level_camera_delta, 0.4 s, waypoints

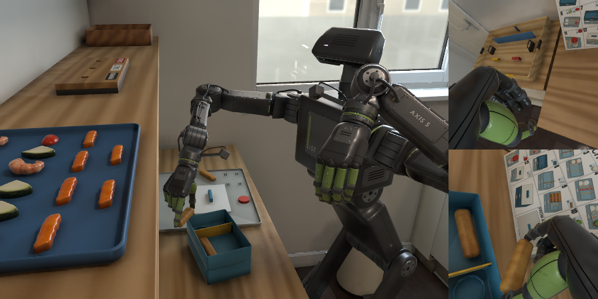R -113 600 921, -2 100 -2, -37 -2 -93, 58, tips 15 -2 125, 15 97 126, 6 44 69, -10 41 62, -22 40 56. L 205 367 639, 1 100 0, 62 -1 78, 18, tips 15 -30 125, 21 -63 125, 5 -63 125, -12 -63 122, -27 -66 109. Base. Camera 740, 0 40 92, 100 0 0

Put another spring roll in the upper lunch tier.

R561499457500449500486t500503500i500497501m500500500r500500500l500499500 L500500500t500500500r500500500l500500500 B500500500
